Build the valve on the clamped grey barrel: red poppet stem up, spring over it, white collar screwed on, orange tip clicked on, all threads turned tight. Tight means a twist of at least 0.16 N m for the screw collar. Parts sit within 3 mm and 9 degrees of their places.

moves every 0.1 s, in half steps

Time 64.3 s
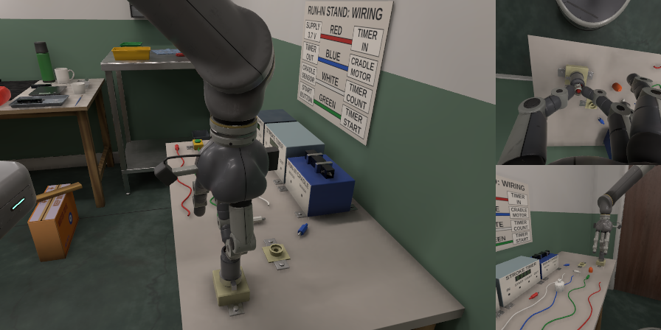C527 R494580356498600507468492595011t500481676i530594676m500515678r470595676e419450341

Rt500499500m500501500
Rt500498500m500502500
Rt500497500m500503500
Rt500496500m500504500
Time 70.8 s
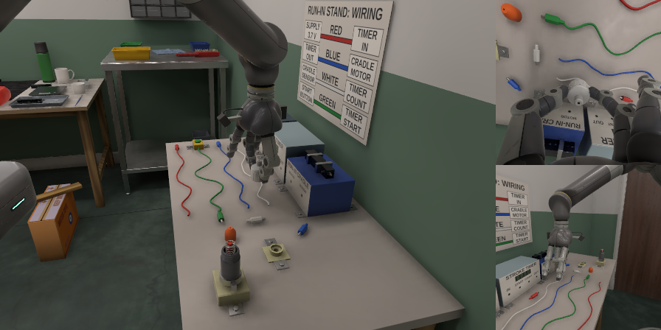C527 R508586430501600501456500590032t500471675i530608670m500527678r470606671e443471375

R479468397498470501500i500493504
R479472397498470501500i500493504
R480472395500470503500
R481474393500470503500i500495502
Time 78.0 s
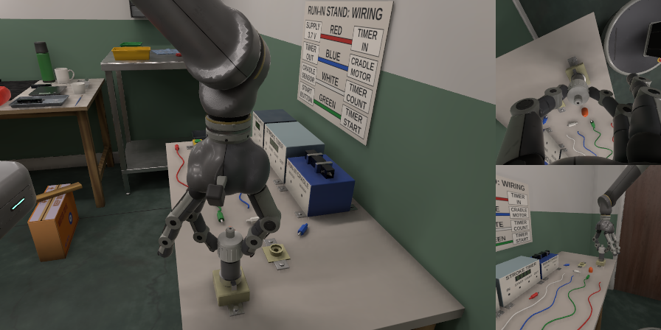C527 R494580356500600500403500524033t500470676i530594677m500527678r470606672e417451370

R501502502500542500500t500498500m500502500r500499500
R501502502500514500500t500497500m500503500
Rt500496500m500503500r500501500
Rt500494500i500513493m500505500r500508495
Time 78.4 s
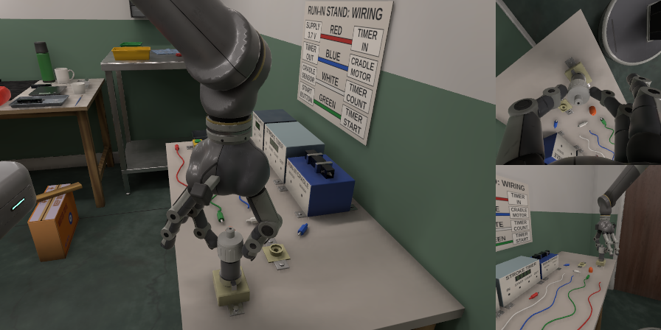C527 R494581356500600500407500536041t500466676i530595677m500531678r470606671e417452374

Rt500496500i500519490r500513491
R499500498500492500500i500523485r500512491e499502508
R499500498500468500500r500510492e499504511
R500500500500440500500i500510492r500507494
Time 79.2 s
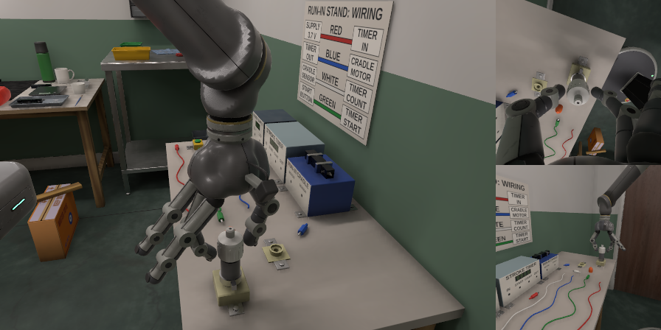C527 R494581356500600500417500443047t500463676i530624657m500534678r470625657e417451369

R500500500500394500500
R500498500502396499500
R500498500502396499500
R500500500500396500500
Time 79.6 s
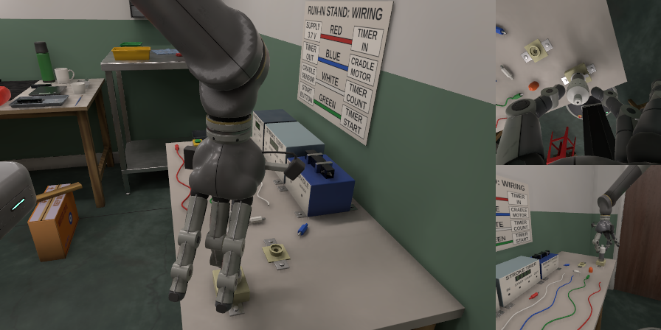C527 R494581356500600500485500401047t500463676i530625657m500534678r470625657e417450363

R500500500500396500500
R500500500500396500500
R500500500500398500500
R500500500500398500500
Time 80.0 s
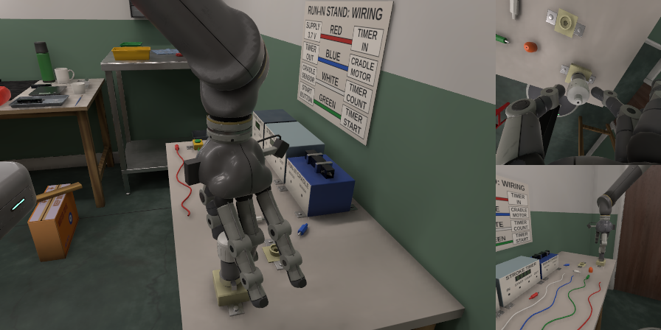C527 R494581356500600500561500421047t500463676i530625657m500534678r470625657e417449359

R500500500500398500500
R499498498500396500500
R500498500500396500500
R500500500500396500500
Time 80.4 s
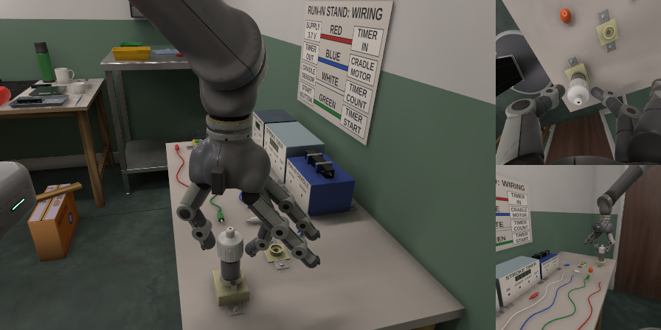C527 R494580356500600500599500490047t500463676i530625657m500534678r470625657e417449354

R500500500498398501500
R500500500498398501500
R500500500500400500500
R499500498501402502500
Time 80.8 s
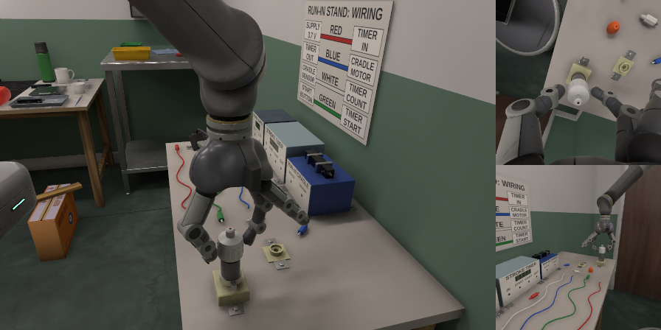C527 R494580356500600499577500563047t500463676i530625657m500534678r470625657e417449351

R499500498500402500500
R500500500500400500500
R500498500500400500500
R502500499500402500500
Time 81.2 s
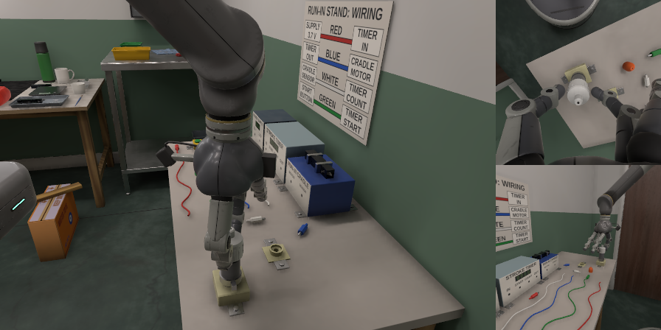C527 R494580356501600500511500599047t500463676i530625657m500534678r470625657e417449347

R502500499500402500500
R500500500500400500500
R500500500500400500500
R500500500500402500500
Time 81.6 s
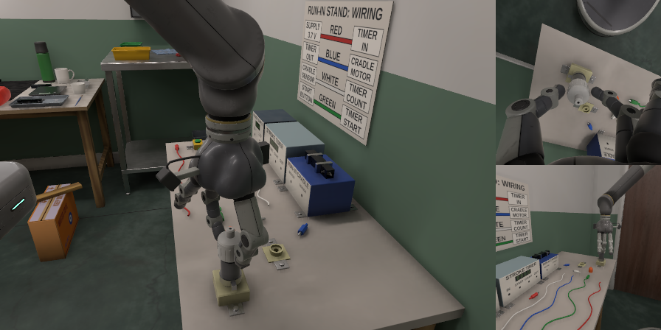C527 R494580356501600500438500578047t500463676i530625657m500534678r470625657e418449344

R500500500500408500500t500505500m500495500
R500500500500422500500
R500500500500444500500t500505500
R500500500500472500500t500505500m500496500
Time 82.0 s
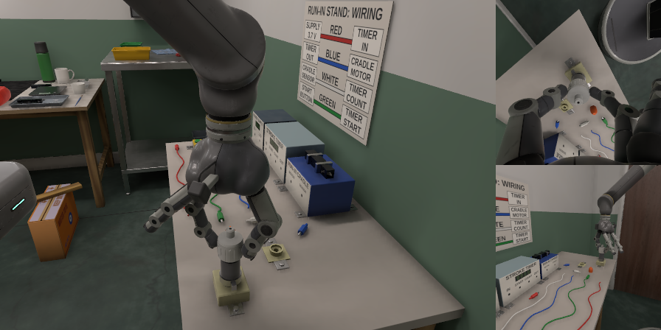C527 R494580356501600500407500536038t500468676i530625657m500530678r470625657e418449341

Rt500505500m500495500
Rt500501500m500499500
Rt500505498i500498502m500491497r500499501
R500500500500512500500t500512496i500493506m500481493r500495504
R500500500500536500500t500519493i500493506m500471489r500491507
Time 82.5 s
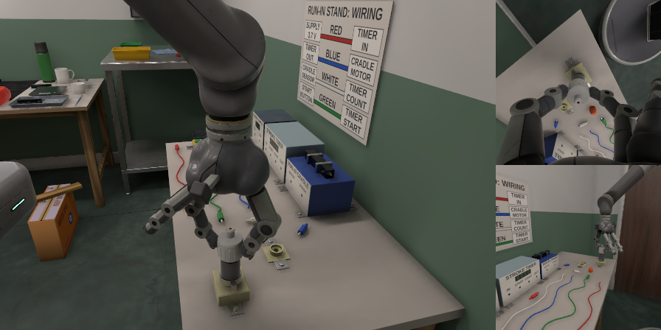C527 R494580356501600500408500539034t500470675i530623659m500528677r470623659e418449341

R500500500500562500500i500492506r500492507
R500500500500582500500t500519494i500492506r500492506
R500500500500596500500i500492506r500492506
R500500500500600500500i500492505r500492505
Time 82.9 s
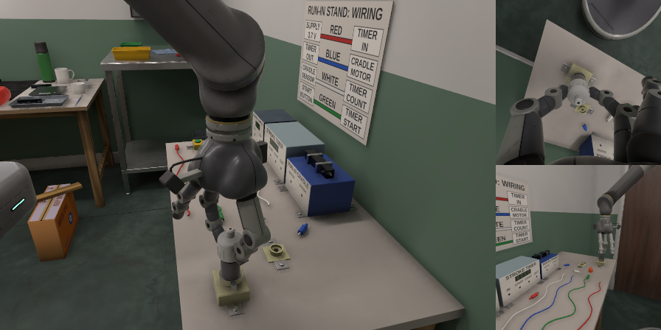C527 R494581356500600500446500584033t500471675i530613666m500527677r470613667e418449343

R500500500500598500500t500518494i500492505r500492505
R500500500500598500500i500492505r500492505
R500500500500600500500i500492505r500492505
R500500500500600500500i500492505
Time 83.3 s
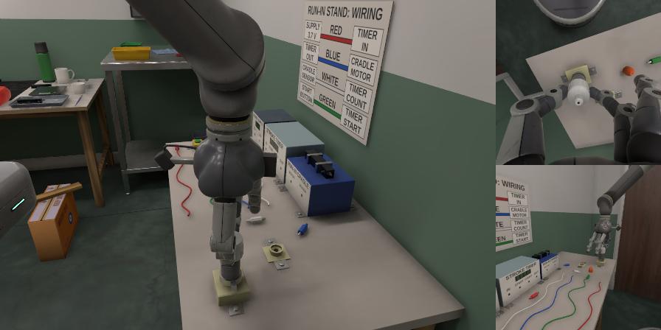C527 R494581356500600500520500598033t500471675i530603672m500527677r470603673e418449347

R500500500500600500500
R500500500500600500500
R500500500500598500500e500500523
R500500500500598500500
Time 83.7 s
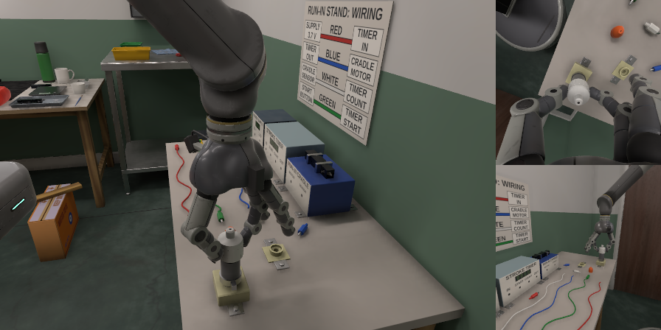C527 R494581356500600500583500556033t500471675i530598676m500527677r470600675e418449351

R500500500500602500500
R500500500500604500500
R500500500500604500500
R499500498500604500500
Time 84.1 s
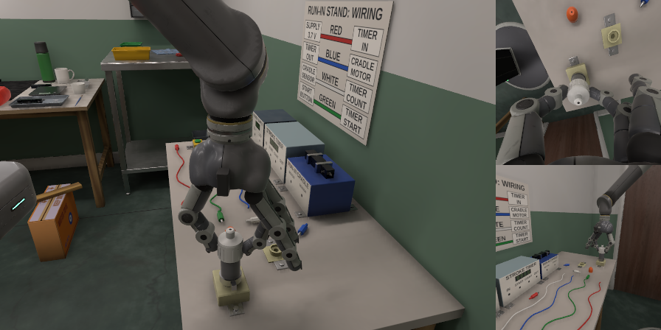C527 R494581356500600500598500480033t500471675i530598676m500527677r470600675e418449355

R499500498500604500500
R499500498500604500500
R499500498500604500500
R499500498500604500500
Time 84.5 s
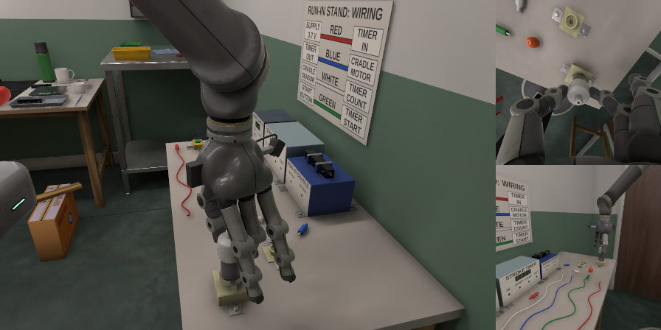C527 R494581356500600500553500415033t500471675i530598676m500527677r470600675e417449359

R499500498500604500500
R499500498500604500500
R499500498500604500500
R499500498500602500500
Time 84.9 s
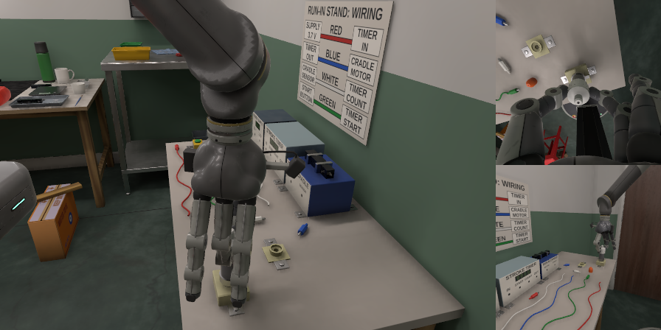C527 R494581356500600500475500403033t500471675i530598676m500527677r470600675e417450363

R499500498500604500500
R499500498500606500500
R499500498500608500500
R499500498500608500500
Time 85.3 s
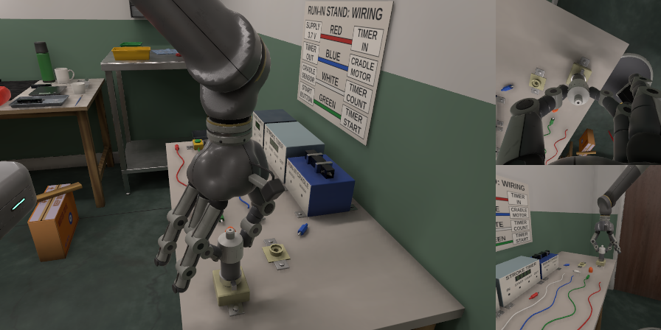C527 R494581356500600500412501453033t500471675i530598676m500527677r470600675e417451369

R499500498500608500500
R500500500500600500500t500510497m500484495
R500500500500582500500t500501500m500498500e501514547
R499500498500556500500t500499500m500501500e501518550
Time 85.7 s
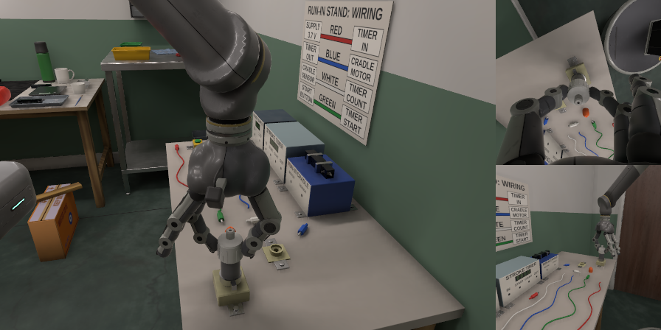C527 R494581356501600501403500526034t500470675i530598676m500528678r470600675e417454377

R500500500500524500500t500497500m500502500
Rt500496500m500503500
Rt500495500i500506497m500504500r500506497
Ri500514491m500504500r500514491
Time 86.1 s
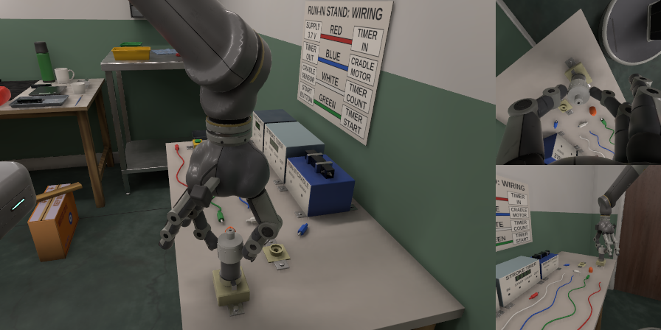C527 R494581356501600501407500536041t500466676i530599675m500531678r470601674e417455381

R500500500500498500500i500515491r500517488
R499500498500478500500i500514491r500514490e499502508
R500500500500450500500t500499500i500513490r500512491
R500500503500420500500i500507494r500508494
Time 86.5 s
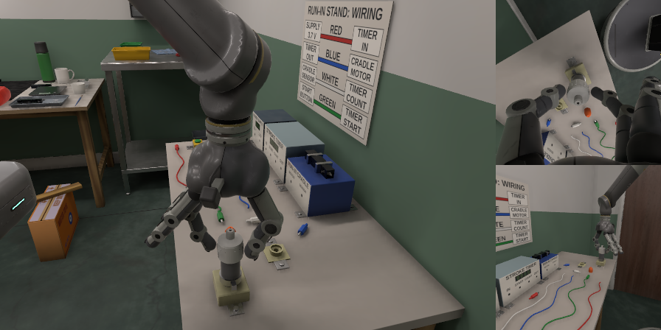C527 R494581356500600501402500518047t500464676i530617664m500534678r470620661e417455381

R499498498500398500500i500508493r500504496
R499498498500390500500i500508493
R500500500500390500500i500508493r500502498
R501500502500392500500i500504496
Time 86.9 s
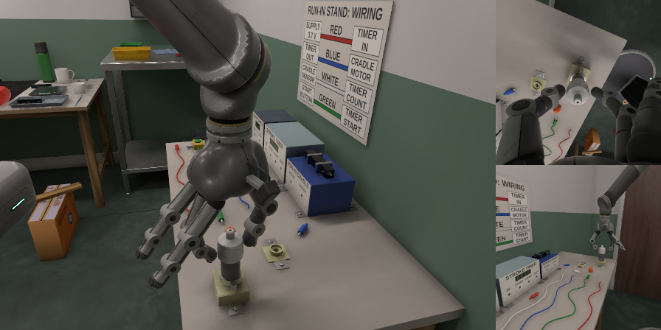C527 R494581356500600500420500440047t500464676i530623658m500534678r470624658e417452372

R500500500500392500500
R500498500502392499500
R500500500502394499500
R500500500500396500500
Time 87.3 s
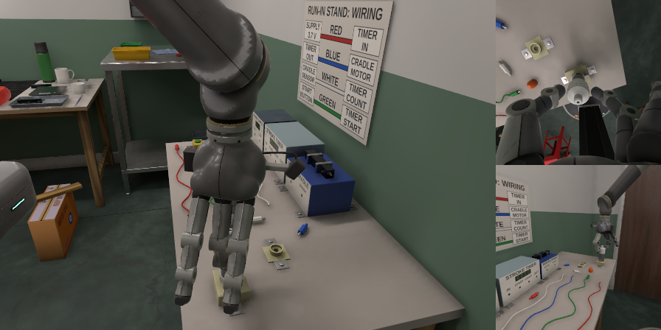C527 R494581356500600500491500400047t500464676i530625657m500534678r470625657e417450365

R500500500500398500500
R500500500500398500500
R499498498500396500500
R500498500500396500500
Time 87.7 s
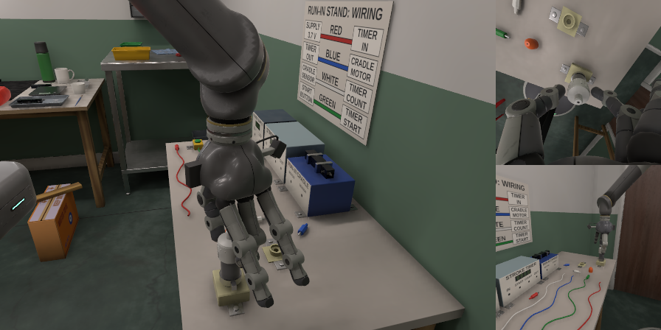C527 R494581356500600500566500425047t500464676i530625657m500534678r470625657e417450360

R500500500500398500500
R500500500500398500500
R500500500500396500500
R500500500500396500500
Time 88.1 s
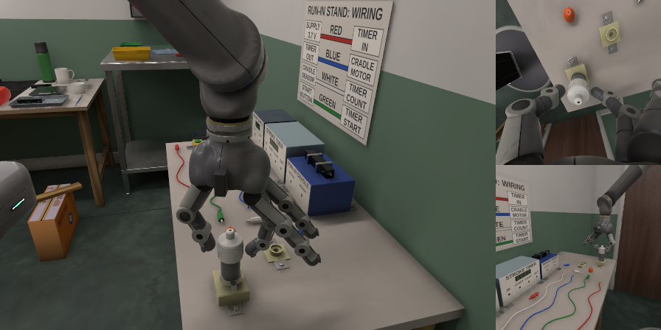C527 R494581356500600500600500496047t500464676i530625657m500534678r470625657e418449356

R499500498498396501500
R499500498498396501500
R500500500501398502500
R500500500501400502500
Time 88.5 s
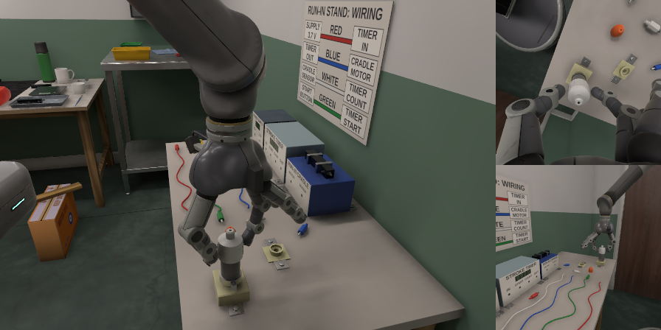C527 R494581356500600500572500569047t500464676i530625657m500534678r470625657e418449352

R502500499500400500500
R500500500500402500500
R500500500500402500500
R500500500500402500500
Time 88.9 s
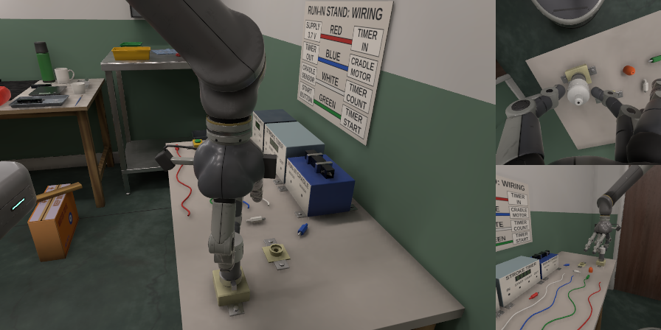C527 R494581356500600500503500600047t500464676i530625657m500534678r470625657e418449348

R500500500500402500500
R500500500500400500500e500500490
R500500500500400500500
R500500500500406500500t500505500m500496500
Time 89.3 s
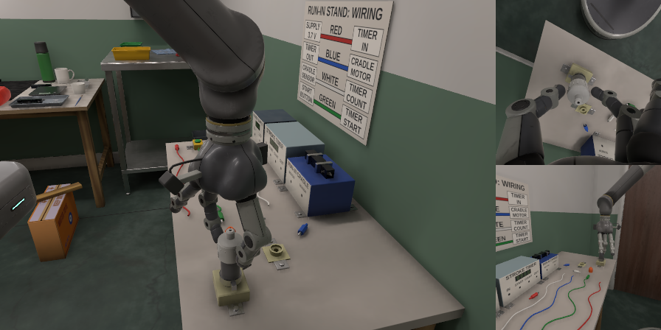C527 R494581356501600500432501573047t500464676i530625657m500534678r470625657e418449345

R499500498500420500500
R500500500500442500500m500496500
R500500500500470500500t500505500m500496500
Rt500504500m500496500
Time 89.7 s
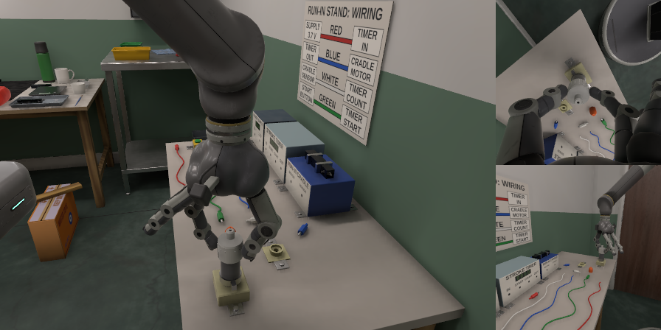C527 R494581356501600500407501536038t500468676i530625657m500530678r470625657e418449343

Rt500501500m500496500
Rt500504499i500499501m500493498r500499501
R500500500500508500500t500512496i500494505m500482494r500493506
R500500500500532500500t500519494i500493506m500473490
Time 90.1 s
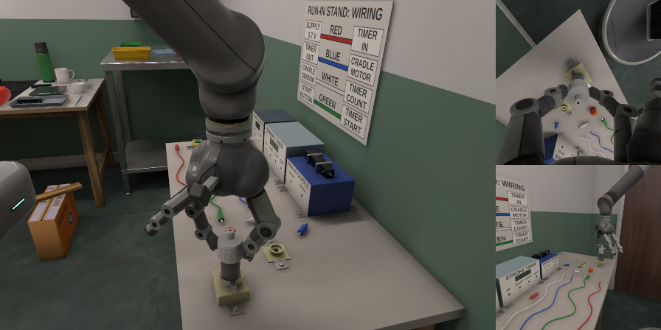C527 R494581356501600500409501541034t500470675i530622659m500527677r470621660e418449343

R500500500500560500500t500519494i500492506m500473490r500492506
R500500500500582500500t500519494i500492506m500472490r500492506
R500500500500596500500i500492506m500472489r500492506
R500500500500602500500i500492505r500492505
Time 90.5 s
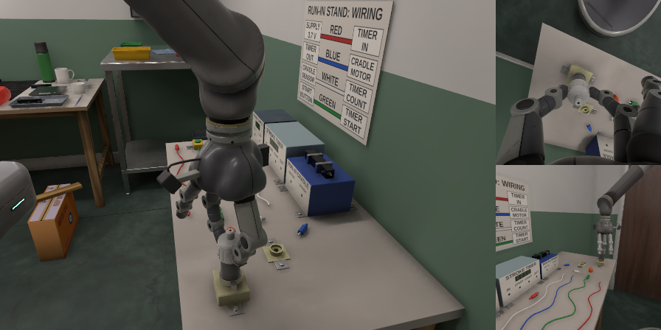C527 R494581356500600500453500588033t500471675i530612666m500527677r470612667e418449345

R500500500500602500500i500492505r500492505
R500500500500602500500i500492505r500492505
R500500500500602500500i500492505r500492505
R500500500500602500500i500492505r500492505
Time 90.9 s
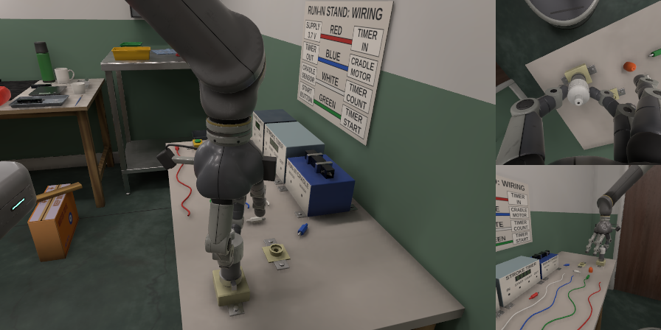C527 R494581356500600500530500595033t500471675i530603672m500527677r470602673e418449349

R500500500500602500500i500491504r500494503
R500500500500602500500
R502500499500600500500
R502500499500600500500i500499501r500498501
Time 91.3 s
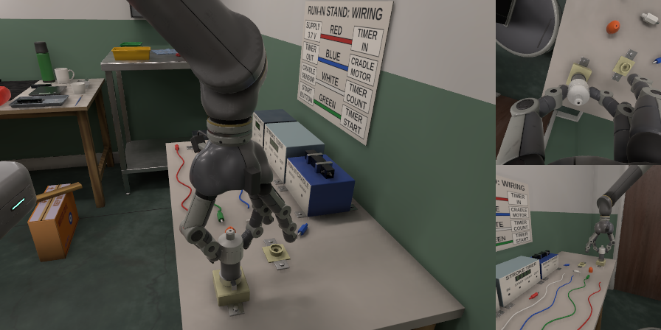C527 R494582356500600500589500546033t500471675i530595676m500527677r470597675e418449352

R500500497500602500500e498500524
R500500497500602500500
R499500498500602500500
R499500498500602500500
